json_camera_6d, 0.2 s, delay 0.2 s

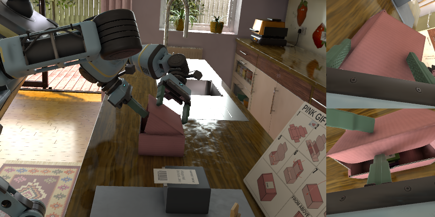R -63 15 1141, 70 66 27, 0 38 -92, 0. L 31 9 1165, -12 78 -62, -69 -51 -51, 108. Base. Camera 1270, 7 -95 -32
{"right": {"position": [-0.063, 0.015, 1.141], "rotation": [0.714, -0.646, -0.268, 0.000, 0.383, -0.924], "gripper": 0.000}, "left": {"position": [0.031, 0.009, 1.165], "rotation": [0.711, -0.367, -0.600, -0.693, -0.511, -0.508], "gripper": 0.108}, "base": [0.000, 0.000, 0.000]}

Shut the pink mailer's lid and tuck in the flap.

{"right": {"position": [-0.071, 0.019, 1.142], "rotation": [0.712, -0.649, -0.270, -0.002, 0.382, -0.924], "gripper": 0.000}, "left": {"position": [0.025, 0.026, 1.168], "rotation": [0.667, -0.358, -0.653, -0.733, -0.473, -0.489], "gripper": 0.108}, "base": [0.000, 0.000, 0.000]}
